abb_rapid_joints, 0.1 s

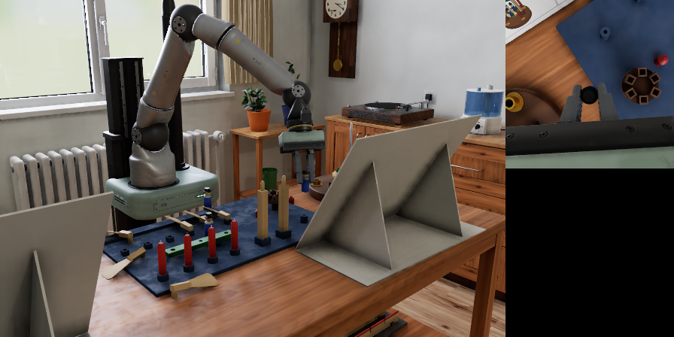R joints -9 24 19 105 -40 44 81, 570 160 85, 36 -19 -91, -47 -88 0, 20. Torso joints 435. Base. Camera 1387 -678 431, -75 61 -26, 63 77 -1
MoveAbsJ [-9.4,24.3,18.6,104.5,-40.3,44.4,81.4], vmax, fine, tool0;
g_MoveTo 19.7;
Set_torso [434.9];
Set_base [0.0,0.0,0.0];

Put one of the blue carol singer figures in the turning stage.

MoveAbsJ [-15.4,23.1,19.9,104.0,-39.7,48.3,85.8], vmax, fine, tool0;
g_MoveTo 0.4;
Set_base [0.0,0.1,0.0];
